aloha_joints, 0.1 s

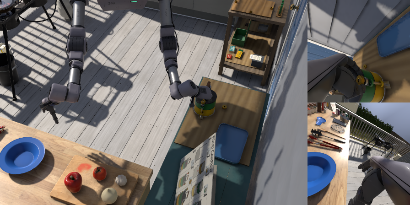R joints 53 6 33 -20 -109 142, 577 -420 261, 13 -3 -99, -84 -53 -9, 96, tips 15 -12 123, 26 105 124, 5 106 125, -16 106 122, -40 102 103. L joints 31 1 45 -41 -98 84, 482 396 153, -40 6 -91, 0 -100 -7, 24, tips 15 -28 124, 22 -67 125, 5 -67 125, -11 -40 66, -27 -38 59. Torso joints 708. Base. Camera 1771 -82 1500, -70 10 -71, 14 99 1
[0.543, 0.015, 0.793, -0.709, -1.715, 1.470, 0.25, 0.015, -0.028, 0.124, 0.022, -0.067, 0.125, 0.005, -0.067, 0.125, -0.011, -0.040, 0.066, -0.027, -0.038, 0.059, 0.919, 0.105, 0.584, -0.347, -1.896, 2.473, 1.00, 0.015, -0.012, 0.123, 0.026, 0.105, 0.124, 0.005, 0.106, 0.125, -0.016, 0.106, 0.122, -0.040, 0.102, 0.103, 0.708, 0.000, 0.000, 0.000]

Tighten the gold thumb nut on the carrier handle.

[0.542, 0.015, 0.792, -0.714, -1.713, 1.461, 0.07, 0.017, -0.045, 0.119, 0.021, -0.059, 0.123, 0.005, -0.058, 0.122, -0.011, -0.040, 0.063, -0.027, -0.038, 0.057, 0.919, 0.106, 0.584, -0.347, -1.896, 2.473, 1.00, 0.015, -0.012, 0.123, 0.026, 0.105, 0.124, 0.005, 0.106, 0.125, -0.016, 0.106, 0.122, -0.040, 0.102, 0.103, 0.708, 0.000, 0.000, 0.000]
